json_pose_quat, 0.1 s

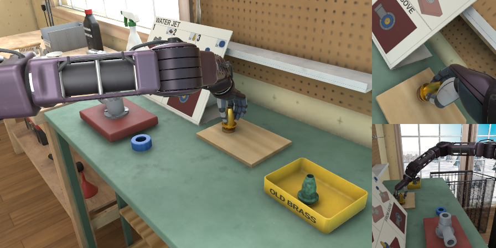R 604 -352 54, 0 0 -100, 100 -7 0, 21, tips 13 26 103, 17 59 105, 3 59 105, -10 54 102, -23 55 92. Base. Camera -213 -718 515, 75 47 -47, 50 -87 -7
{"arm": {"position": [0.604, -0.352, 0.054], "rotation": [0.000, 0.731, 0.682, -0.002], "gripper": 0.021, "thumb": [0.013, 0.026, 0.103], "index": [0.017, 0.059, 0.105], "middle": [0.003, 0.059, 0.105], "ring": [-0.010, 0.054, 0.102], "little": [-0.023, 0.055, 0.092]}, "base": [0.000, 0.000, 0.000]}

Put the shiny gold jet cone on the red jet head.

{"arm": {"position": [0.604, -0.350, 0.084], "rotation": [0.000, 0.731, 0.682, -0.001], "gripper": 0.006, "thumb": [0.015, 0.046, 0.096], "index": [0.017, 0.043, 0.100], "middle": [0.004, 0.051, 0.102], "ring": [-0.010, 0.053, 0.102]}}
